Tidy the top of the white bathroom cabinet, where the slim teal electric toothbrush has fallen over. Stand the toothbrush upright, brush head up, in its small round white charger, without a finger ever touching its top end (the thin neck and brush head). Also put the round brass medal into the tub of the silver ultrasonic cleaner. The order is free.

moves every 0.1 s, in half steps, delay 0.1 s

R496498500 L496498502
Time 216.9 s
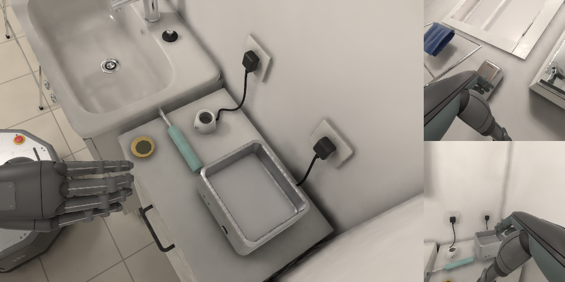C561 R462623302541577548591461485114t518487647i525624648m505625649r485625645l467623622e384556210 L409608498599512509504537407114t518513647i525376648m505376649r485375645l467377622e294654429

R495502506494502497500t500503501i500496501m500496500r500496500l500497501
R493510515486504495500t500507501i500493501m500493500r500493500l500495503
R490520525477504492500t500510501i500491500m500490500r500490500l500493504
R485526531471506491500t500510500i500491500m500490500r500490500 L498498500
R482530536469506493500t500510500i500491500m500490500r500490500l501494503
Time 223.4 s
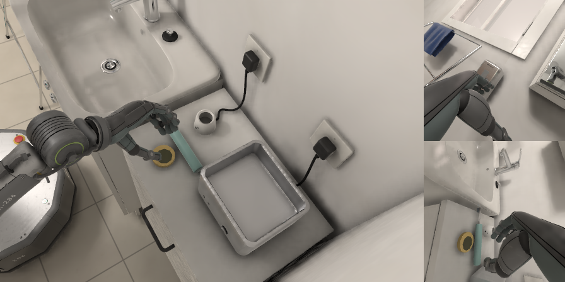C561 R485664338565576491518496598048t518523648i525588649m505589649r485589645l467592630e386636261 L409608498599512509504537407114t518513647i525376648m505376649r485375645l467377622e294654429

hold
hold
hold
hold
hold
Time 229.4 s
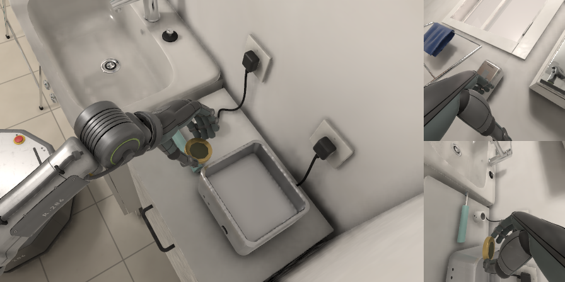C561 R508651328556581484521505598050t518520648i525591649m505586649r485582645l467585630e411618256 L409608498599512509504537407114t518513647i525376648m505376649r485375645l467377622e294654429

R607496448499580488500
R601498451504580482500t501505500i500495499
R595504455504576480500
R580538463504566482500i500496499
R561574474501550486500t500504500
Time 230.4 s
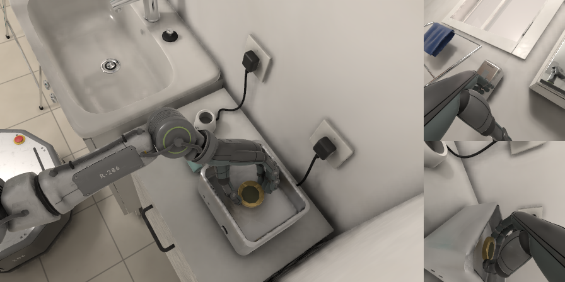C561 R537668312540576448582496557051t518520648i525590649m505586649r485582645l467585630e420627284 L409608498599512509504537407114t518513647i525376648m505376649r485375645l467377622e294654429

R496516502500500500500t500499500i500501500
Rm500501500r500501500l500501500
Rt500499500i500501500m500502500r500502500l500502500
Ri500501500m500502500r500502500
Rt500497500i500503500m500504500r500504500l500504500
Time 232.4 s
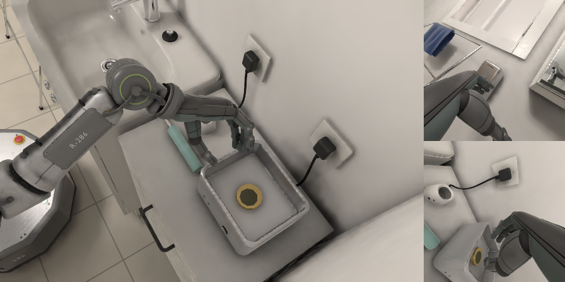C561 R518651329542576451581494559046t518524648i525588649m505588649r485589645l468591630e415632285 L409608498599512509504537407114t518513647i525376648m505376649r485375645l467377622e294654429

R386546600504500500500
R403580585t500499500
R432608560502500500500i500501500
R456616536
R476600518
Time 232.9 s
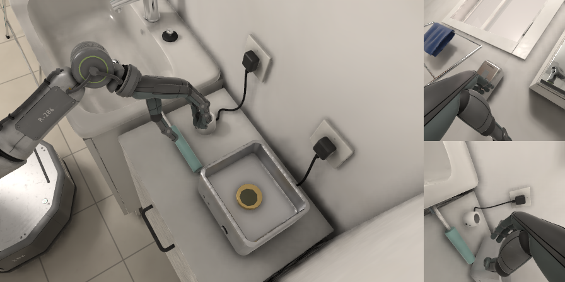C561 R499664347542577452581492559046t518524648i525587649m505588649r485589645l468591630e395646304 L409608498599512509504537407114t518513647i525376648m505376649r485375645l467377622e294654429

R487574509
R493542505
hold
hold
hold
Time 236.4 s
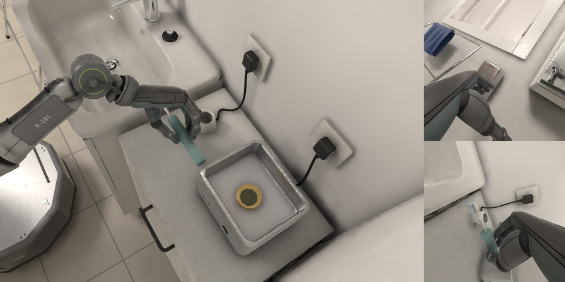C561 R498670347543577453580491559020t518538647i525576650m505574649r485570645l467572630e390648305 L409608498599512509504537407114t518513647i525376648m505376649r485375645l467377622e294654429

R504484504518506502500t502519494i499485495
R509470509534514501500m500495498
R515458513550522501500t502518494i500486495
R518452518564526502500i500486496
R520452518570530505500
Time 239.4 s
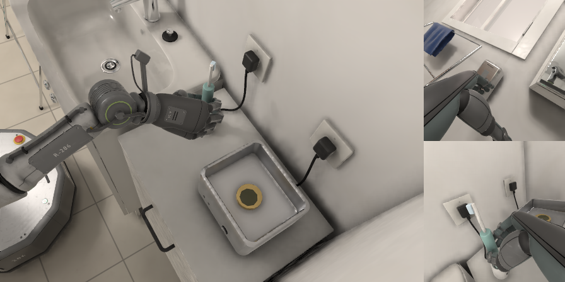C561 R511662365535566567590496457020t518537647i526576650m505574649r485570645l467572630e399643291 L409608498599512509504537407114t518513647i525376648m505376649r485375645l467377622e294654429

R498518502t501504499i500496499m500499500
R498510502t500500499i500501500m500501500
Rt500500499r500501500l500501500
Rt501500500i500501500m500501500r500502500l500502500
Rt500499500i500501500m500501500r500502500l500502500
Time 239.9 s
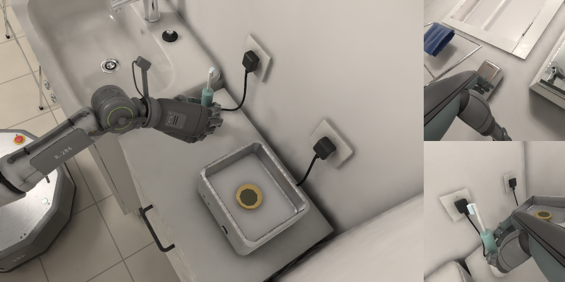C561 R511665365535566567590496456024t517535647i526577650m504575649r485570645l467573630e397643292 L409608498599512509504537407114t518513647i525376648m505376649r485375645l467377622e294654429

Rt500497500i500503500m500503500r500504500l500504500
Rt500494500i500506499m500507500r500508500l500508500
R498498500t500492500i500508499m500509500r500511500l500513500
R491494491t500498501i499501500m500502500r500507500l500507500
R480488474t500498500i499501500m500502500r500506500l500505500
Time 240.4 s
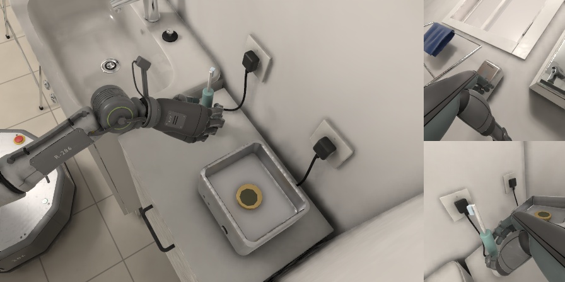C561 R511665365535566567590496456038t517528647i526585649m504584649r485581645l467584630e397643292 L409608498599512509504537407114t518513647i525376648m505376649r485375645l467377622e294654429

R460478452500502500500t501495500i500503500m500504500r500507500l500506500
R440468436500506500500t500491500i500508500m500509500r500509500l500509500
R415458428502510500500t500490500i500510500m500510500r500510500l500510500
R394454430502514500500t500489500i500511500m500511500r500511500l500510500
R387456437500518500500t500489500i500511500m500511500r500511500l501509500
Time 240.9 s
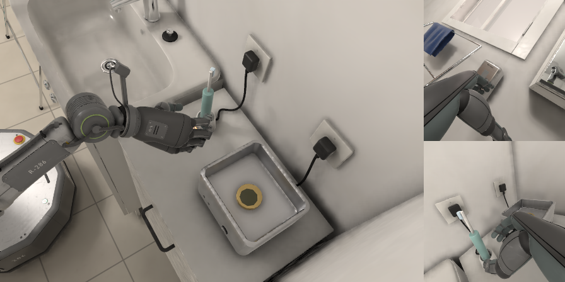C561 R500660354537566565588497453057t517519648i525593649m504593649r485594645l467596630e391643282 L409608498599512509504537407114t518513647i525376648m505376649r485375645l467377622e294654429

R394460448500518500500t500489500i500511500m500511500r500511500l501506500
R413468460500514500500t500489500i500510500m500510500r500510500l501506499
R435476470500510500500t500489500i500510500m500510500r500510499l500509497
R458486482t500489500i500510500m501510500r500510499l499511495
R477492490t500489500i500510500m501511500r500511500l499510496
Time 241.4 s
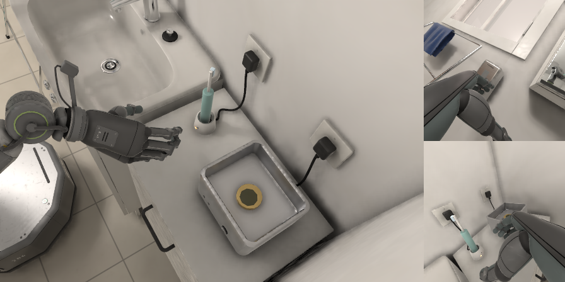C561 R482653344544566561583496444092t517501648i525611649m504610649r485611645l467611628e375645273 L409608498599512509504537407114t518513647i525376648m505376649r485375645l467377622e294654429

Rt501490499i500507500m500511500r500511500l500508496
Rt501492499i500505500m500509500r500508500l500508496
Ri500505499r500505500l499507496
hold
R498498502500502500500
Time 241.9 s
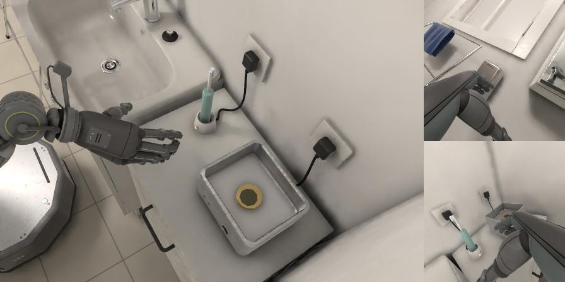C561 R481653343544566561582497443114t518487647i525623649m505624649r485625645l467620624e373645271 L409608498599512509504537407114t518513647i525376648m505376649r485375645l467377622e294654429

hold
hold
hold
hold
hold
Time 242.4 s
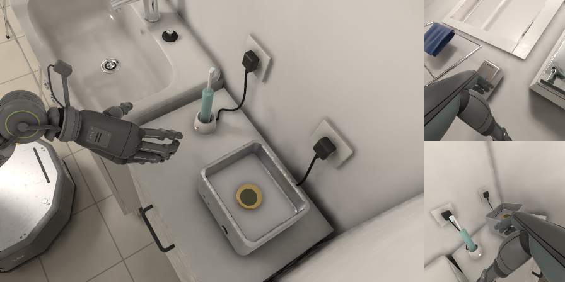C561 R481653343545566560582497443114t518487647i525624649m505625649r485626645l467619624e372645272 L409608498599512509504537407114t518513647i525376648m505376649r485375645l467377622e294654429

hold
hold
hold
hold
hold
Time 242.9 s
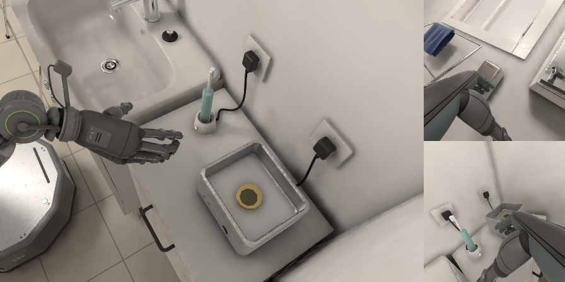C561 R481653343545566560582497443114t518487647i525624649m505625649r485626645l467619624e372645272 L409608498599512509504537407114t518513647i525376648m505376649r485375645l467377622e294654429

hold
hold
hold
hold
hold
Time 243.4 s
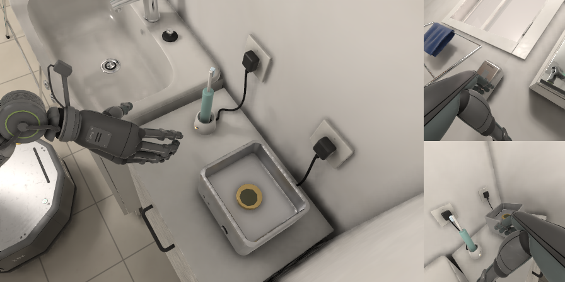C561 R481653343545566560582497443114t518487647i525624649m505625649r485626645l467619624e372645272 L409608498599512509504537407114t518513647i525376648m505376649r485375645l467377622e294654429

done
